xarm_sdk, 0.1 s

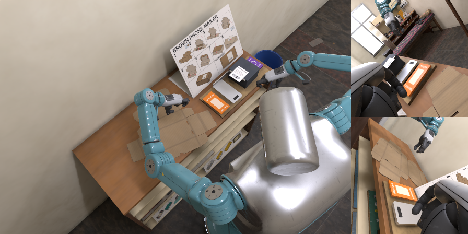R 383 -323 121, 9 15 -98, 49 85 17, 28, tips 16 17 107, 16 77 108, 6 43 74. L 529 85 119, -3 -17 -98, 17 97 -17, 28, tips 16 -17 107, 16 -77 108, 6 -44 74. Base. Camera -26 391 1223, 42 -22 -88, -55 -83 -6
right.set_servo_cartesian([383.0, -323.3, 121.2, 170.1, 0.1, 149.9])
right.set_gripper_position(248)
right.move_thumb(16.4, 17.0, 106.6)
right.move_index(16.0, 76.8, 107.8)
right.move_middle(6.2, 43.4, 74.4)
left.set_servo_cartesian([529.4, 84.8, 119.3, -170.0, -0.1, 170.3])
left.set_gripper_position(246)
left.move_thumb(16.3, -17.3, 106.6)
left.move_index(16.1, -76.7, 107.6)
left.move_middle(6.1, -43.6, 74.1)
base.move(0.0, 0.0, 0.0)

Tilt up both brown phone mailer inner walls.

right.set_servo_cartesian([383.1, -323.6, 121.0, 170.0, 0.2, 149.9])
right.set_gripper_position(252)
right.move_thumb(15.7, 16.8, 106.9)
right.move_index(15.9, 76.7, 107.7)
right.move_middle(5.8, 42.9, 74.8)
left.set_servo_cartesian([529.2, 84.6, 119.4, -170.0, -0.1, 170.3])
left.set_gripper_position(248)
left.move_thumb(16.1, -16.8, 106.9)
left.move_index(15.9, -76.6, 107.5)
left.move_middle(5.6, -43.6, 73.8)
base.move(8.3, 58.3, 3.1)
